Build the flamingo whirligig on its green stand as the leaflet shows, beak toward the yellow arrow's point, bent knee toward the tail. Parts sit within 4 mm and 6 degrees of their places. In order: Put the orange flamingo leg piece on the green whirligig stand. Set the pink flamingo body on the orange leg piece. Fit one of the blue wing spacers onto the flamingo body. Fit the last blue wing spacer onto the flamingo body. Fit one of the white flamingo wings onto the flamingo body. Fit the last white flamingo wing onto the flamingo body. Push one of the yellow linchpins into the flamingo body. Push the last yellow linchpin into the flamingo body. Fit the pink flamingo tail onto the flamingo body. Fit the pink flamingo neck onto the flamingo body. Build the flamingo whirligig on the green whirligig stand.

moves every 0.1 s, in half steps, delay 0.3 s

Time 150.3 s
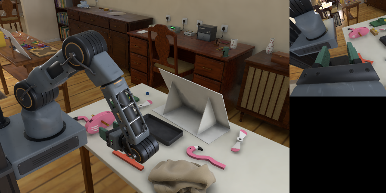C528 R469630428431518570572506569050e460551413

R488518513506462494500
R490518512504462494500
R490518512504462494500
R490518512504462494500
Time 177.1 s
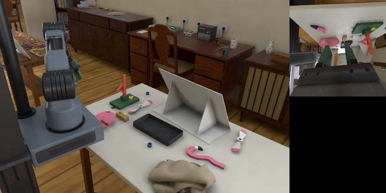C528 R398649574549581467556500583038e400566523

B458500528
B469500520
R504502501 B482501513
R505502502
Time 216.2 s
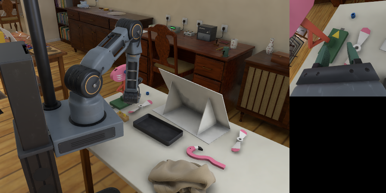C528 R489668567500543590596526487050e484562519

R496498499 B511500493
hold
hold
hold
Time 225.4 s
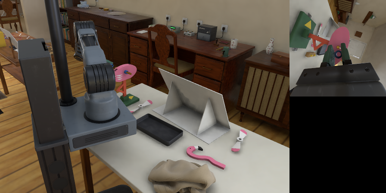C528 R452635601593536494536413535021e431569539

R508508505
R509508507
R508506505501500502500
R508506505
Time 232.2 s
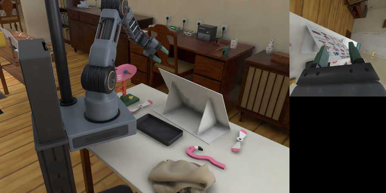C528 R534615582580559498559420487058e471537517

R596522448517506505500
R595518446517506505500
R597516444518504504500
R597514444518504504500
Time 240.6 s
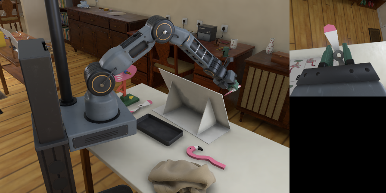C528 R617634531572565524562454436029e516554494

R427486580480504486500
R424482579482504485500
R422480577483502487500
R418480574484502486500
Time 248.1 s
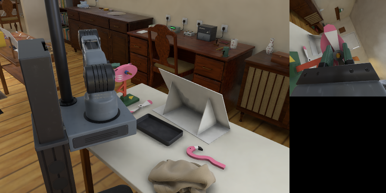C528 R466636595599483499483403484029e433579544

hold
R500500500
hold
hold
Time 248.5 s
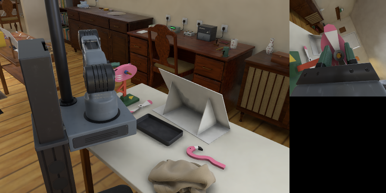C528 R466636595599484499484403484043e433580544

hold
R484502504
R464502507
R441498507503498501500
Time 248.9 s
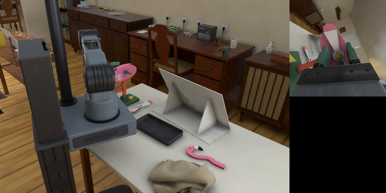C528 R466636596599484499484403484047e433580544

R429488504506498504500
R437460497512496509500
R457432488517492513512
R496414478520492514500
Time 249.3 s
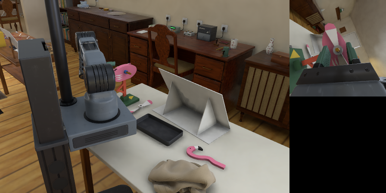C528 R457636597599485499485403483047e430582544

R531416474520494514500
R560428472519496512500
R575440466519498510500
R583456459519498510500
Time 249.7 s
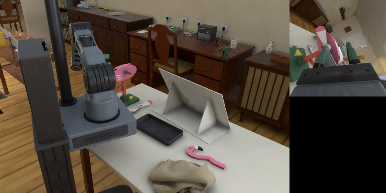C528 R451622594600493503495405471050e426570538

R586470456517496511500
R587484453519496510500
R588496449521496511500
R588506449522496513500
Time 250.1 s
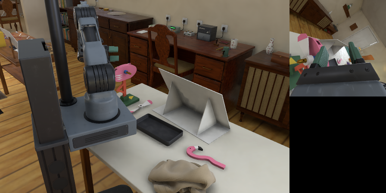C528 R466611586600501505503409458059e435551530

R590510448521496516500
R590512448523496515500
R588512449522496513500
R583510453522496513500
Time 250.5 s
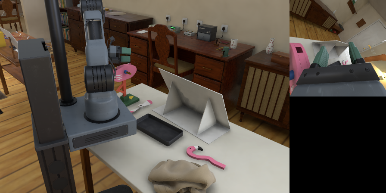C528 R485610576599508509512417445059e445540522

R575508456520496514500
R559506464517498511500
R542506474512498509500
R521504488
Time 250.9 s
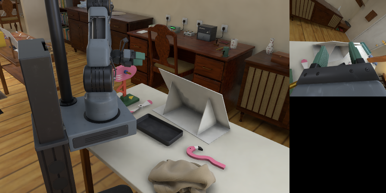C528 R503613566598516514522429433059e454534514

R507500495
hold
hold
hold
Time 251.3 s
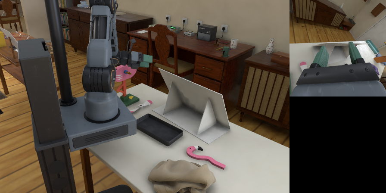C528 R511614561597520517526435428059e459531510

B493500506
B481500516
B467499529
R493498498 B455498540
B445498547
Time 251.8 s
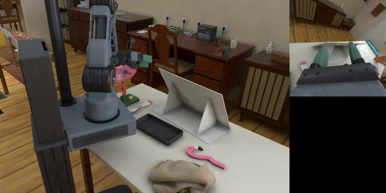C528 R509614561596520518527435429059e458531509

B439497551
B436497554
R497500499 B436497555
R500500500 B439497550
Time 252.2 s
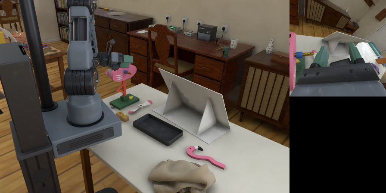C528 R479614559594520529534435432059e438531503

B446498546
B456498536
B468499526
B481499515
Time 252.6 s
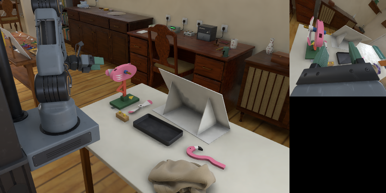C528 R441613550588520543545435438059e409531489

R504502501
hold
R505500502
hold
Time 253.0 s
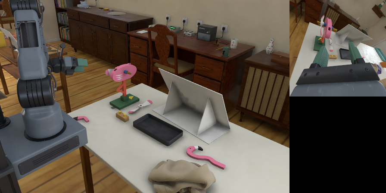C528 R425613544585519549549435442059e395531479

hold
hold
R514512503501502504500
R528528507502504510500
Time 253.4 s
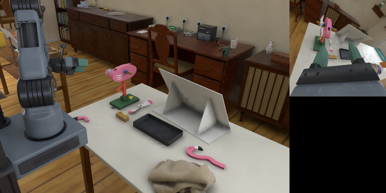C528 R426613545585520549548435441059e395531479

R546548511502506516500
R560562512503508520500
R569574515504510524500
R574578518507512525500
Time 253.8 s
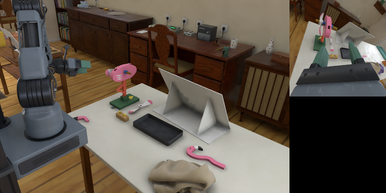C528 R430617546585523547550438440059e396532481

R576580517508512527500
R576580515506510528500
R580578516506508530500
R581576518508508529500
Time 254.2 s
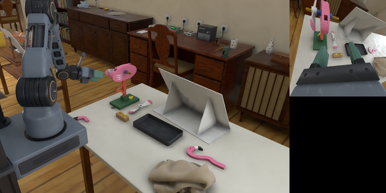C528 R444633549584535542555449434059e403538491

R581574518508508529500
R580574520509508531500
R581572524511508530500
R580572528510510528500
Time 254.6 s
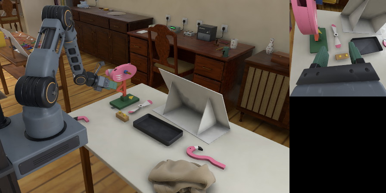C528 R461649553578549539559465427059e415546499

R578570533512510528500
R573566537512508528500
R567554537511506524500
R555540535511506517500
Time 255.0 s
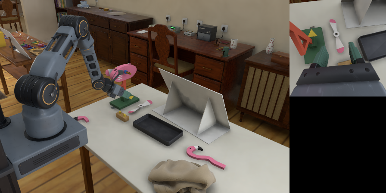C528 R478664558569562538559482421059e429556503

R535524526509504512500
R518512515505502507500
hold
R503500501
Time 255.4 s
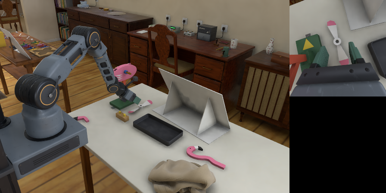C528 R491675565561569540557497418059e439568506

hold
hold
hold
R507508508
R519516517
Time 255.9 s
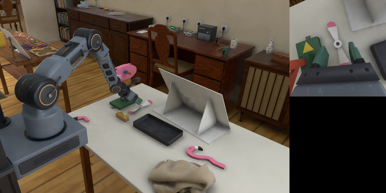C528 R493676566560569540556500417059e441570506

R530528523
R534536524501502502500
R526542518
R515540512
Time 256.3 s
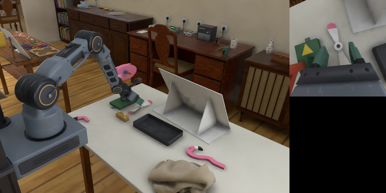C528 R495678568560569541556500417059e442572506

R506528506
R503516501
hold
hold
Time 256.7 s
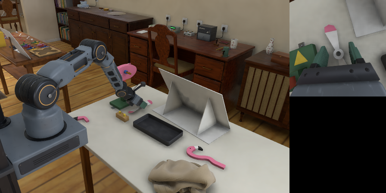C528 R500686572559570540556500417059e445582508

hold
R500500500500500500460
R500500500500500500460
R500500500500500500460
R500500500500500500460
R500500500500500500460
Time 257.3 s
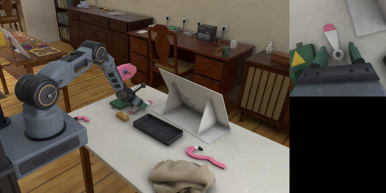C528 R500687572559570540556500417059e445584508

R500500500500500500463
hold
hold
R500492500
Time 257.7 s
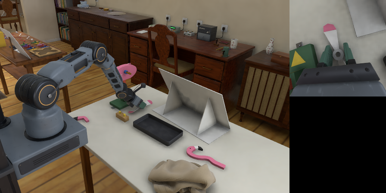C528 R500687572560570540556500417029e445584508

R500480500
R500464500
R500452500
R500452500
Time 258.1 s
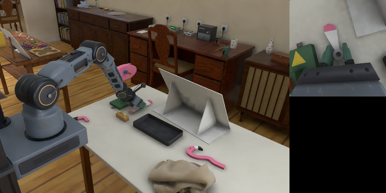C528 R500686572560570540556500417029e445584508

R500466500
R500484500
hold
R500498500
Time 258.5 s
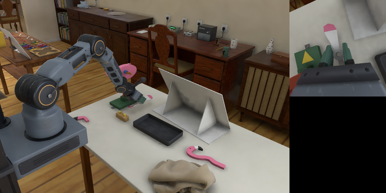C528 R500677572559570540556500417029e444577507

hold
hold
hold
R505496496501502504500
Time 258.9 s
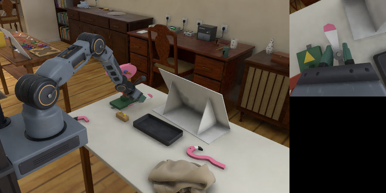C528 R500676572560570540556500417029e444575506

R509488495506504511500
R511478490509506518500
R512472487511508526500
R510468486513510529500
R507466485513512531500
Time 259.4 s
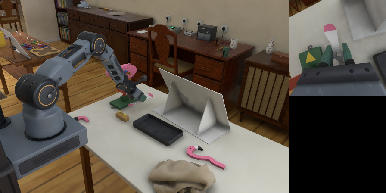C528 R501674571557571541554505416029e444574505

R502464487516510532500
R498464488516510532500
R494464489518510532500
R491464493518510532500
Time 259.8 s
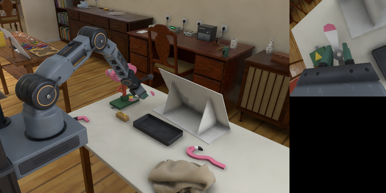C528 R503667568544578545545524414029e447567500

R487462494520508531500
R485462495519508529500
R483464495519508529500
R482466496520508531500
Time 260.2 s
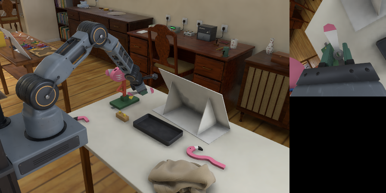C528 R502660566529580553531544416029e449560495

R482464498522510530500
R483464495519510529500
R483464495521508529500
R483466493522508530500
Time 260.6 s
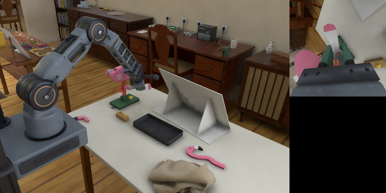C528 R498652566516576563514561422029e449555490

R485466493522508530500
R483466493521508529500
R484466497521508529500
R482468498521508529500
